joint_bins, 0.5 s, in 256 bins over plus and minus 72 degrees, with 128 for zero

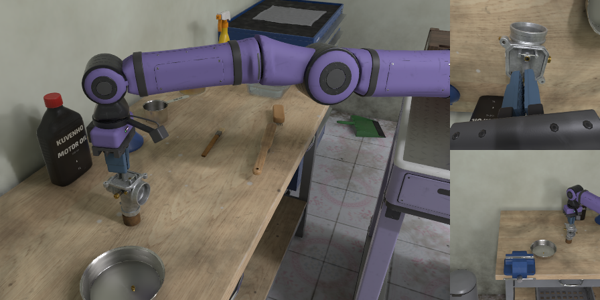R joints 58 79 11 15 -11 85 -162, 721 -811 151, 2 -2 -100, 96 29 1, 4. Camera 1234 -332 622, -76 -35 -55, -42 91 -1

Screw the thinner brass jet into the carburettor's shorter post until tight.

128 128 127 129 130 127 147 16
